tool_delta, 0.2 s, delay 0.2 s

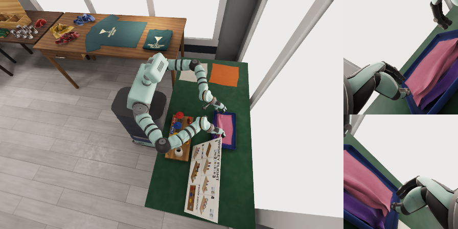R 270 1042 401, 24 97 -8, 92 -25 -29, 21, tips 13 23 104, 18 56 105, 3 56 105. L 305 1042 590, 24 97 -7, -92 25 30, 21, tips 12 -23 105, 18 -56 105, 3 -56 105. Base. Camera 1129, -5 87 49, 100 6 0

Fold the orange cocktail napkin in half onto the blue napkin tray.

R499500501500500500501t500499500i500500500m500500500 L501500500t500500500i500500500m500500500 B499531508
